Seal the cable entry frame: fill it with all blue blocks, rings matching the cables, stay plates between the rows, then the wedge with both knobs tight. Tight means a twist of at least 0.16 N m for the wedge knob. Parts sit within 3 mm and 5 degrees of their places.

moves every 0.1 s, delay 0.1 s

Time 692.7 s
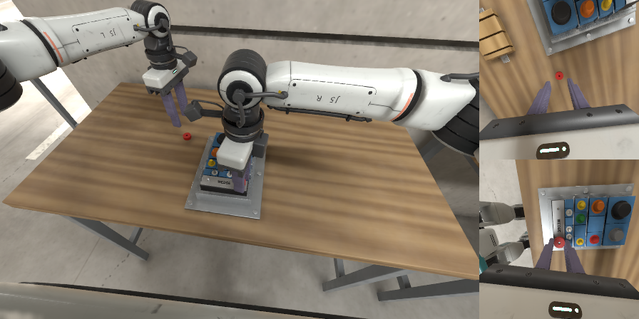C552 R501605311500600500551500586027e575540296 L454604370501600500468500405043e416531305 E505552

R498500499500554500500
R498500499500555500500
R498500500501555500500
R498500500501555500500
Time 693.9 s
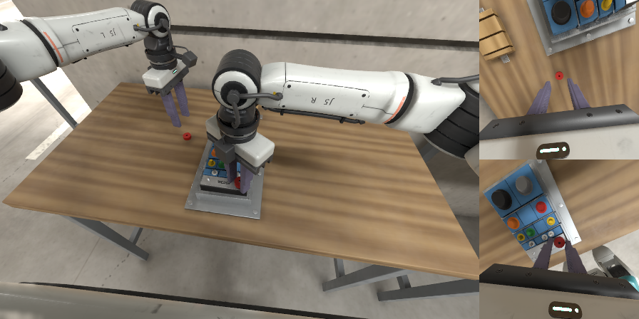C552 R500605311500600500582500443031e573541296 L454604370501600500468500405043e416531305 E505552

R502500500500445500500
R502500500500445500500
R502500500500445500500
R501500501500445500500
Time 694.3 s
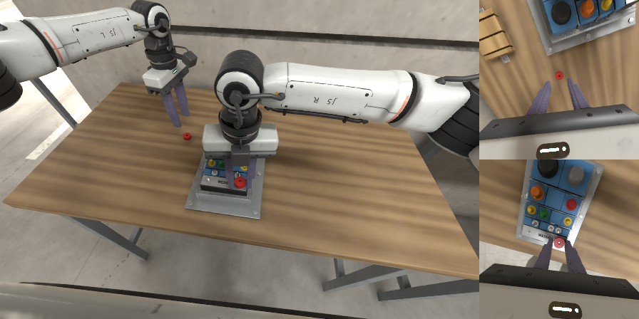C552 R501605311500600500598500522031e574540296 L454604370501600500468500405043e416531305 E505552

R501500501500446500500
R502500501500446500500
R502500501500448500488
R501500501500465500500
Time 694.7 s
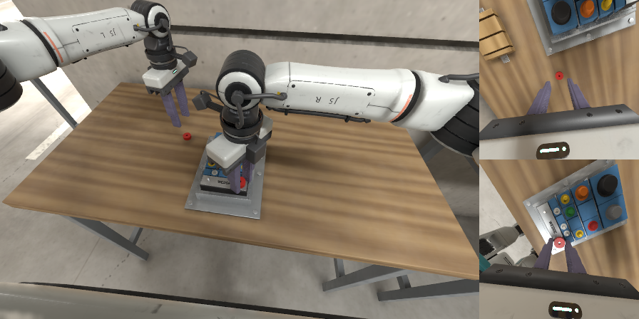C552 R501605311500600500559500580031e575540296 L454604370501600500468500405043e416531305 E505552

hold
R500500500500518500500
R499500499500542500500
R499500499500553500500
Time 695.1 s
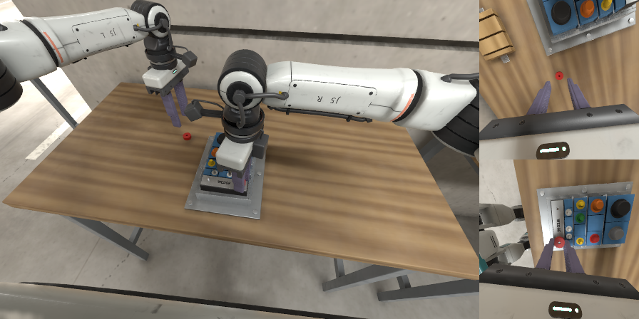C552 R501605311500600500551500586025e575540296 L454604370501600500468500405043e416531305 E505552

R498500499500555500500
R498500499500555500500
R498500500500555500500
R498500500500555500500e499498500
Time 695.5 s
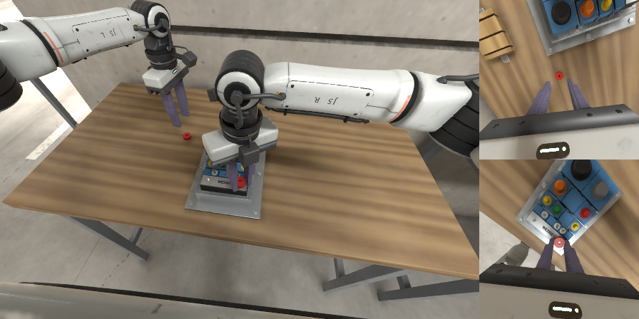C552 R501605311500600500598500522025e574540296 L454604370501600500468500405043e416531305 E505552

R498500500501555500500
R498500501501555500500
R498500501500551500510
R499500501500535500506
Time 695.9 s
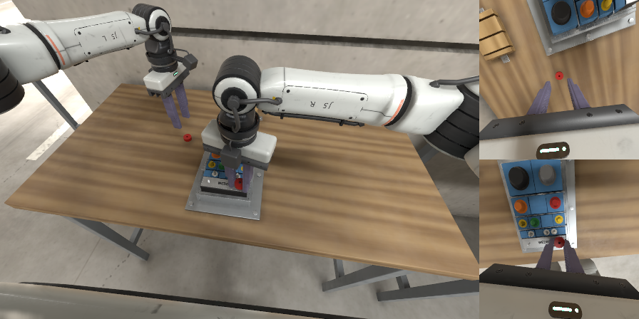C552 R500606311500600500588500452025e573541296 L454605370501600500468500405043e416532305 E505551

R500500500500513500500
R501500499500482500500
R501500499500457500500
R502500499500447500500
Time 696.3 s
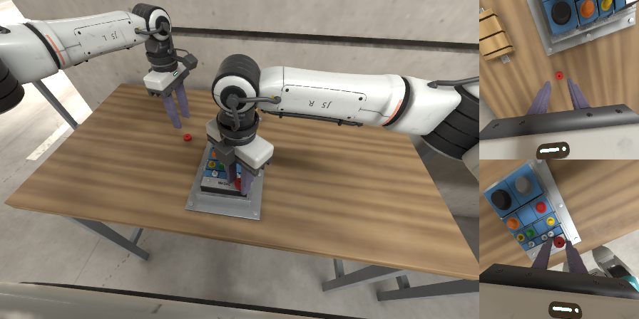C552 R500606311500600500577500436032e573542296 L454605370501600500468500405043e416532305 E505552

R502500500500446500500
R502500500500445500500
R502500500500445500500
R502500501500445500500
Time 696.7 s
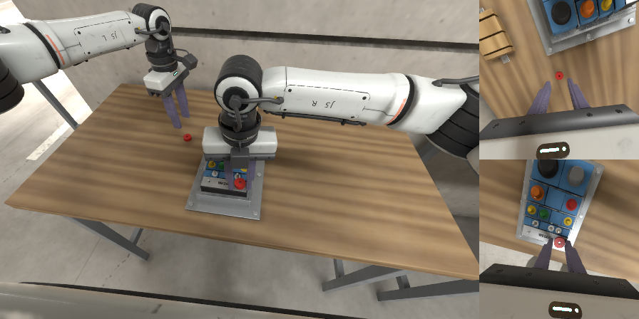C552 R500606311500600500598500522031e574541296 L454605370501600500468500405043e416532305 E505552

R502500501500445500500
R502500502500445500500
R501500502500449500488
R501500501500466500500
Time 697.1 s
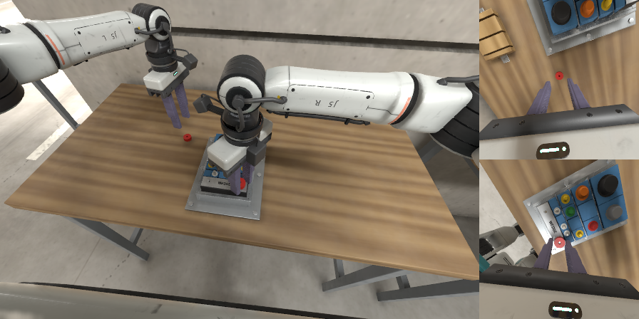C552 R501606311500600500551500586031e575540296 L454605370501600500468500405043e416532305 E505552

hold
R499499499500517500500
R499499499500542500500
R498500499500553500491
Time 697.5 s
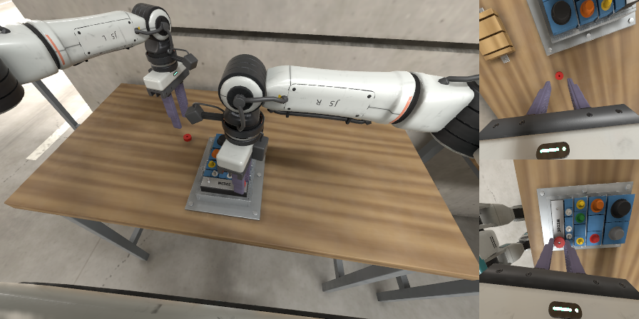C552 R501606311500600500542500591027e575540296 L454605370501600500468500405043e416532305 E505552

R498500499500555500500
R498499499500555500500
R498499499500555500500
R498499500501555500500
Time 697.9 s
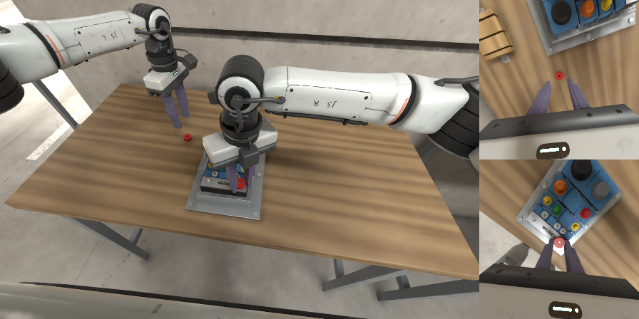C552 R501606311500600500595500532027e574541296 L454605370501600500468500405043e416532305 E505552

R498499500501555500500
R498500501500555500500
R499500501500552500510
R499499500500535500504
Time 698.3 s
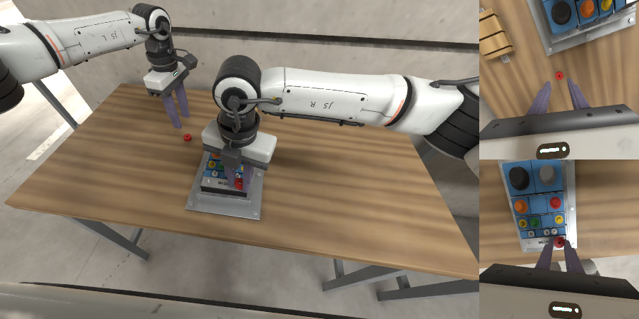C552 R500606311500600500583500444027e573542296 L454605370501600500468500405043e416532305 E505552

R500499500500516500500
R500499500500505500500
hold
hold
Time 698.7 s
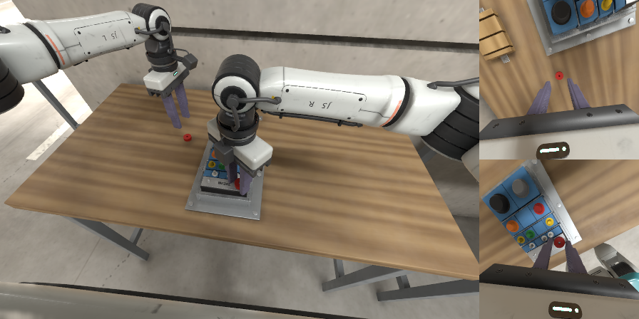C552 R499606311500600500567500426031e573542296 L454605370501600500468500405043e416532305 E505552

hold
hold
hold
R501500499500477500500
R502500499500454500500
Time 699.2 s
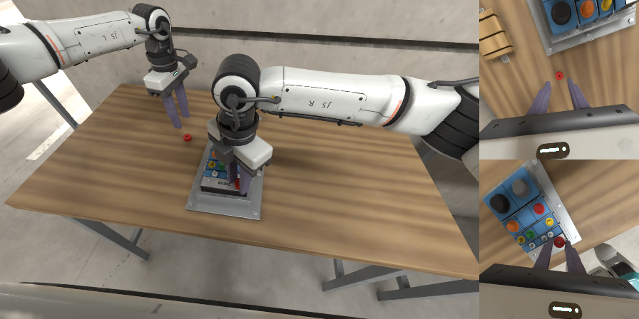C552 R500606311500600500576500436031e573542296 L454605370501600500468500405043e416532305 E505552

R502500499500446500500
R502500500500446500500
R502500500500446500500
R502500500500445500500
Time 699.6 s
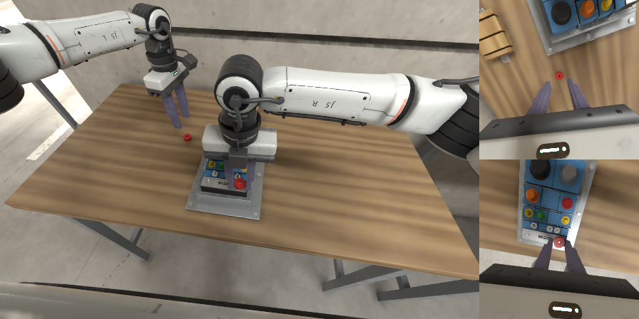C552 R500606311500600500599500511031e574541296 L454605370501600500468500405043e416532305 E505552

R502500501500445500500
R501500501500445500500
R501500502500445499500
R501500502500449499488
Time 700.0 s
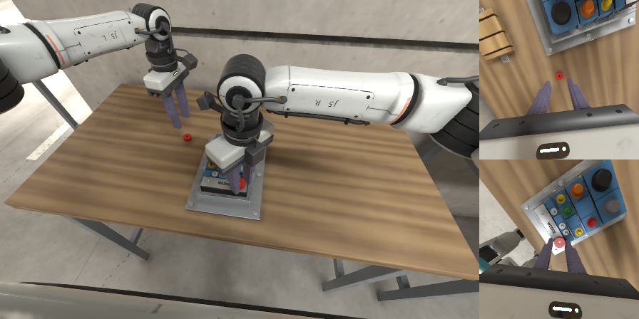C552 R501606311500600500559500581031e574540296 L454605370501600500468500405043e416532305 E505552

R501500501500465500500
R501500500500487500500
R500500499500518500500
R499500499500543500500
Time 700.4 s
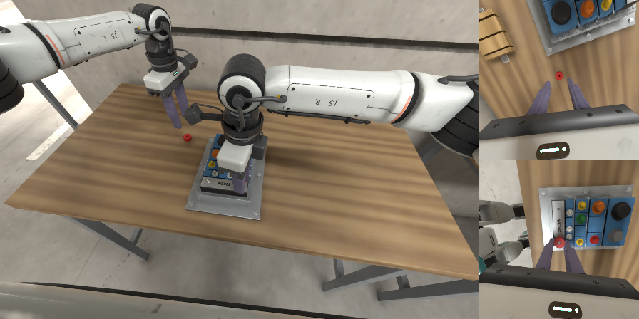C552 R501606311500600501543499591026e575540296 L454605370501600500468500405043e416532305 E505552

R499500499500553500492
R499500499500554500500
R498500499500555500500
R498500499501555500500
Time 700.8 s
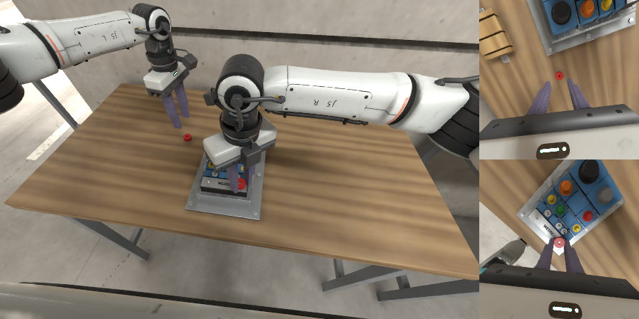C552 R501606311500600500595500532026e574541296 L454605370501600500468500405043e416532305 E505552

R498500500501555500500
R498500500500555500500
R498500501500555500500
R498500501500551500510
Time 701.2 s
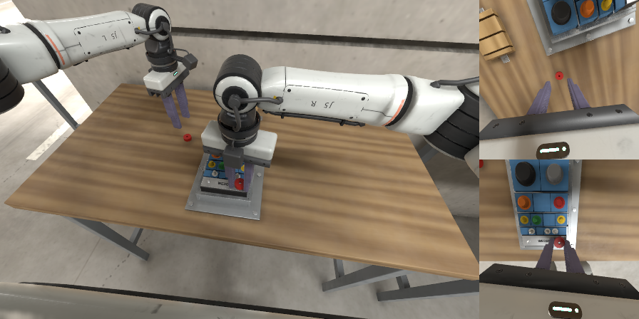C552 R500606311500600500588500452026e573542296 L454605370501600500468500405043e416532305 E505552

R499500501500535500505
R499500500500513500500
R500500499500482500500
R502500499500457500500
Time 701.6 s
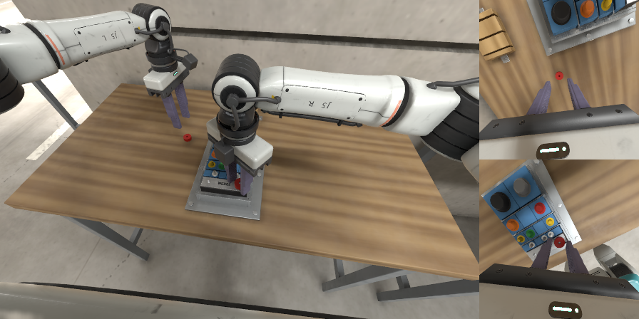C552 R499606311500600500577500436031e573542296 L454605370501600500468500405043e416532305 E505552

R503500499500447500500
R502500500500446500500
R501500500500445500500
R502500500500445500500
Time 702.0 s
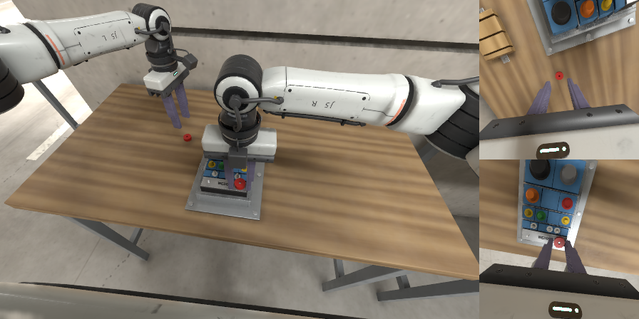C552 R500606311500600500599500512031e574541296 L454605370501600500468500405043e416532305 E505552

R502500501500445500500
R502500501500445500500
R502500502500446500500
R501500502500449500488
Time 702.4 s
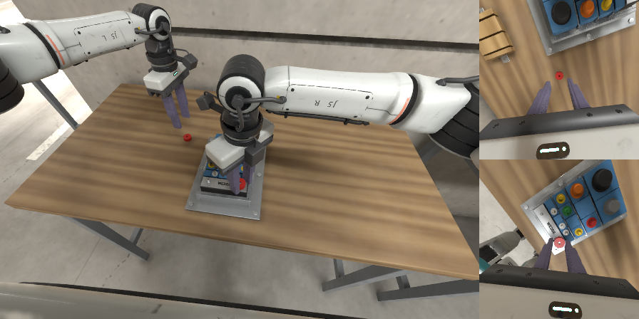C552 R501606311500600500559500581031e575540296 L454605370501600500468500405043e416532305 E505552

R501500501500465500500
R500500500500487500500
R500500500500518500500
R499500499500542500500
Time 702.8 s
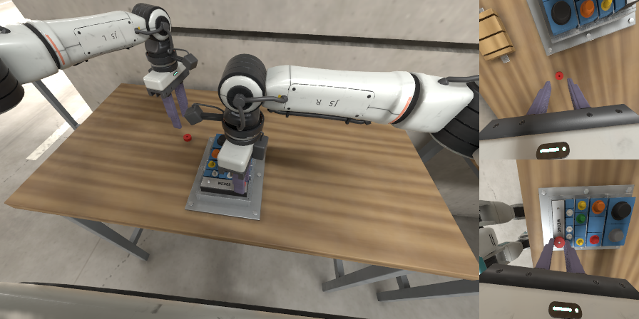C552 R501606311500600500542500591026e575540296 L454605370501600500468500405043e416532305 E505552

R499500499500553500500
R498500499500555500492
R498500499500555500500
R498500499501555500500
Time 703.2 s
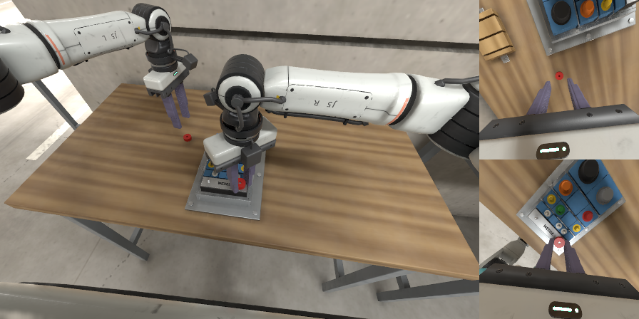C552 R501606311500600500595500532026e574541296 L454605370501600500468500405043e416532305 E505552

R498500500501555500500
R498500500500555500500
R498500501500555500500
R498500501500551500510
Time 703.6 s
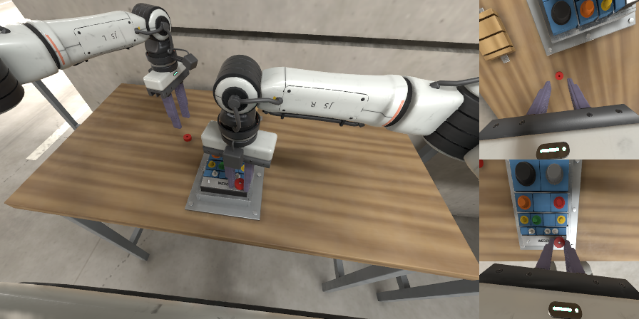C552 R500606311500600500592500461026e573542296 L454605370501600500468500405043e416532305 E505552

R499500501500535500505
R500500500500513500500
R501500500500482500500
R501500499500457500500
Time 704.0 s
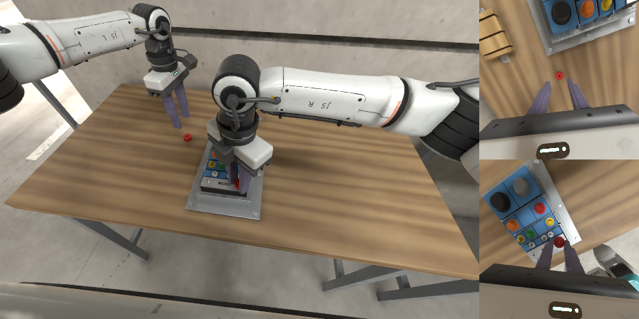C552 R500606311500600500577500436036e573542296 L454605370501600500468500405043e416532305 E505552

R502499499500447500500
R502500499500446500500
R502500500500446500500
R502500500500445500500
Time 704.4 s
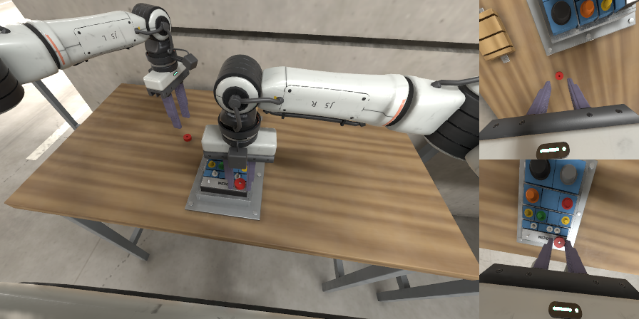C552 R500606311500600500600500501031e574541296 L454605370501600500468500405043e416532305 E505552

R502500501500445500500
R501500501500445500500
R501500501500445500500
R501500502500448500488
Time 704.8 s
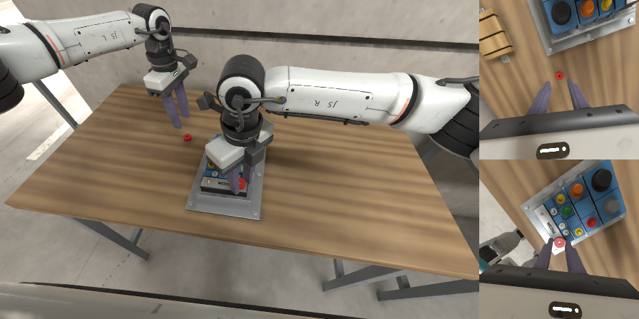C552 R501606311500600501567500574031e574541296 L454605370501600500468500405043e416532305 E505552

R501500502500465500500
R501500501500484500500
hold
R500500500500499499500
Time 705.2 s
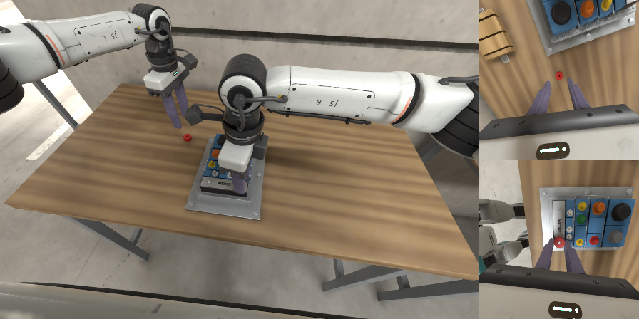C552 R501606312500600501529500596027e575540296 L454605370501600500468500405043e416532305 E505552

hold
R500500500500500500491
hold
hold
R500500499500518500500
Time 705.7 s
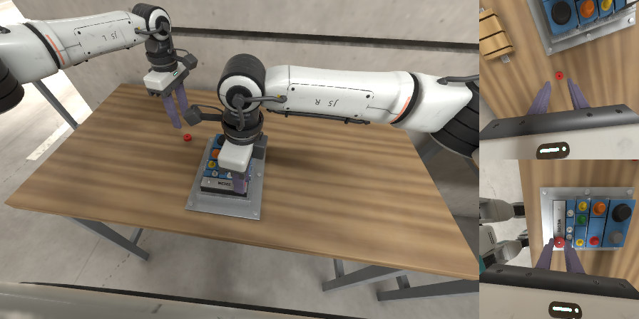C552 R501606312500600500529499596027e575540296 L454605370501600500468500405043e416532305 E505552

R500500499500536500500
R499500498500543500500
R499500499500544500500
R499500499500544500500
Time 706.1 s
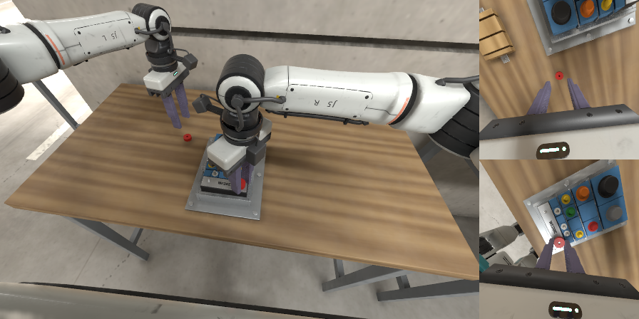C552 R501606311500600500577500564027e574541296 L454605370501600500468500405043e416532305 E505552

R499500499500544500500
R498500500501544500500
R498500500501541500500
R499500500500529500500
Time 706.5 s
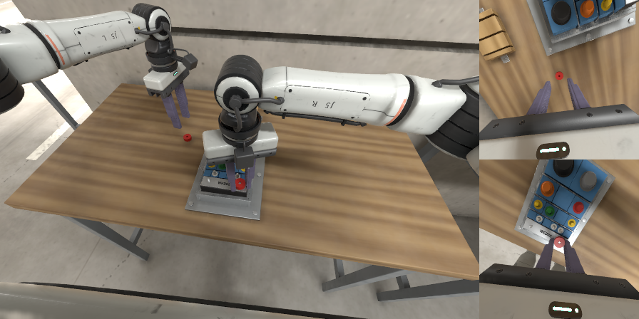C552 R500606311500600500600500506027e574541296 L454605370501600500468500405043e416532305 E505552

R500500500500515500500
R500500500500507500500
hold
hold
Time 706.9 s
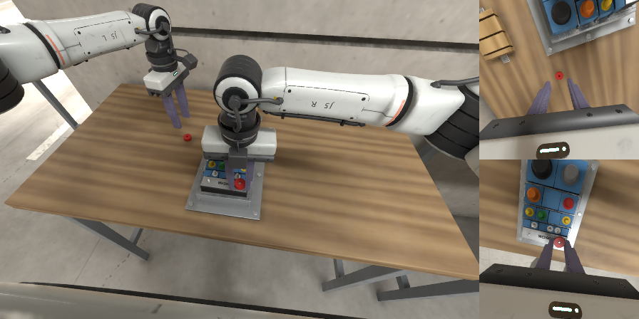C552 R500606311500600500600500493027e574541296 L454605370501600500468500405043e416532305 E505552

R499500501500524500500
R499500501500543500500
R499500500500532500500
R500500500500512500500
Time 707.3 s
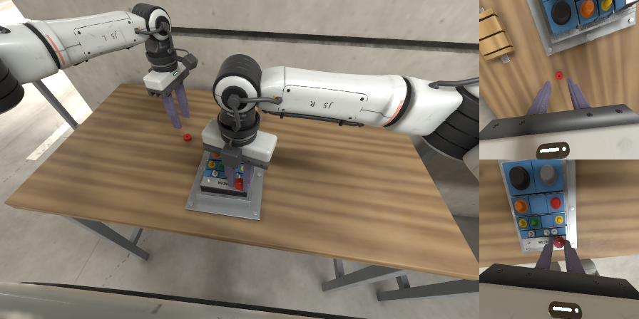C552 R500606311500600500589500454026e573542296 L454605370501600500468500405043e416532305 E505552

R500500500
hold
R500500500500502500492
R500500500500514500500
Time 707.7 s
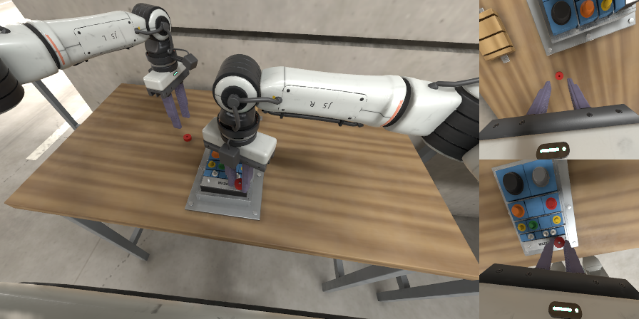C552 R500606311500600500588500452025e573542296 L454605370501600500468500405043e416532305 E505552

R499500500500525500500
R500500501500520500500
R500500501500509500500
hold
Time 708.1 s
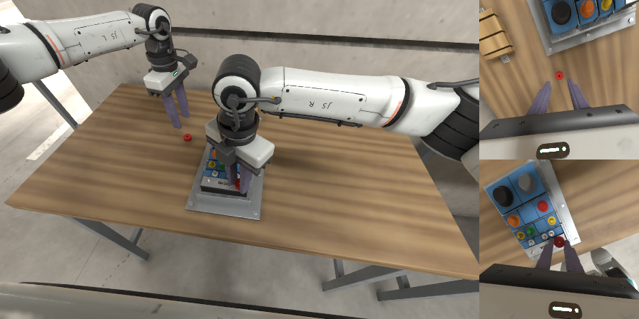C552 R499606311500600500574500433026e573542296 L454605370501600500468500405043e416532305 E505552

hold
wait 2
L499516500
L498531500
L498536500500500501500
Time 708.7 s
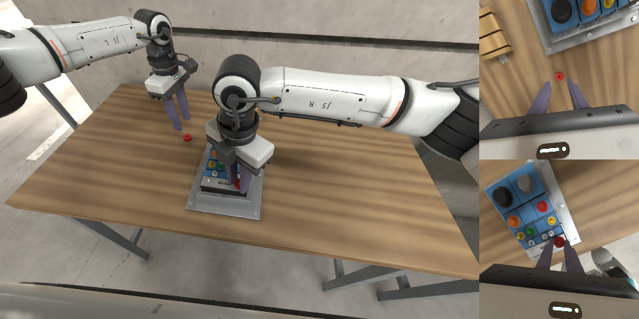C552 R499606311500600500574500433026e573542296 L454610370501600499468500405043e416533305 E505551

L499531501
L500525500
L500519500
L500510500
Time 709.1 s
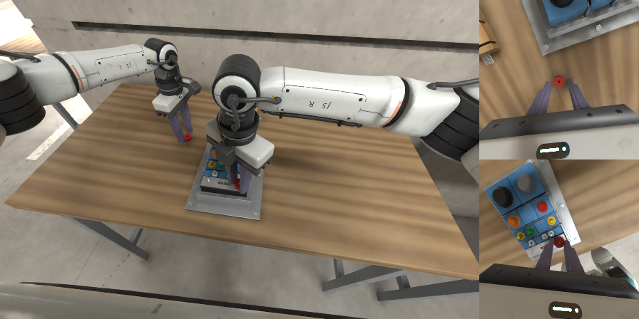C552 R499606311500600500574500433026e573542296 L453623370500600500468499405043e418541305 E505552

L500503500
hold
R500500500500502500510 L500500500500500500479
R500500500500502500506
hold
